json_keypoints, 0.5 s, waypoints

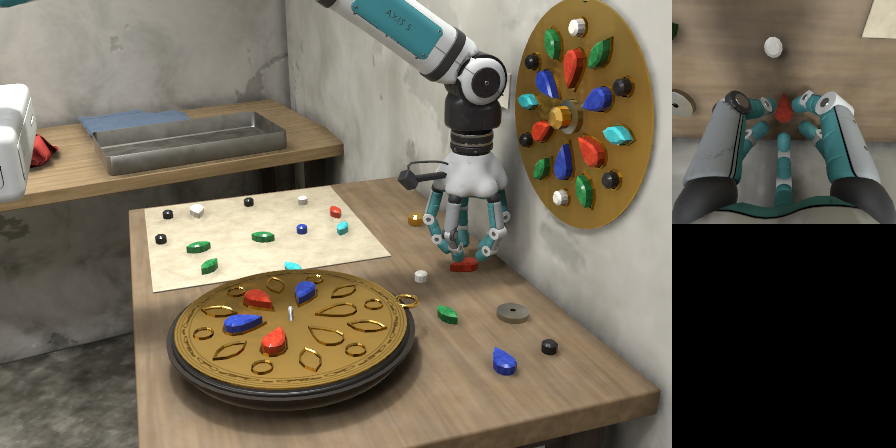R 749 -73 35, 0 0 -100, 82 57 0, 40, tips 0 -28 147, 27 -9 147, 16 23 147, -16 23 147, -27 -9 147. Base. Camera 258 -916 470, 30 88 -38, 94 -33 -3
{"arm": {"points": [748.9, -73.4, 155.5, 724.4, -90.4, 35.5, 773.4, -56.3, 35.5], "thumb": [0.0, -27.6, 146.9], "index": [27.2, -8.6, 147.0], "middle": [16.5, 22.5, 146.7], "ring": [-16.4, 22.7, 147.0], "little": [-26.8, -8.5, 146.7]}, "base": [0.0, 0.0, 0.000]}

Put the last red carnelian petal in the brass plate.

{"arm": {"points": [748.7, -73.2, 135.6, 724.0, -90.3, 15.6, 773.4, -56.0, 15.6], "thumb": [0.0, -26.7, 146.9], "index": [25.7, -8.1, 147.1], "middle": [16.2, 22.3, 146.7], "ring": [-15.4, 21.6, 147.0], "little": [-25.7, -8.6, 146.7]}, "base": [0.0, 0.2, 0.000]}
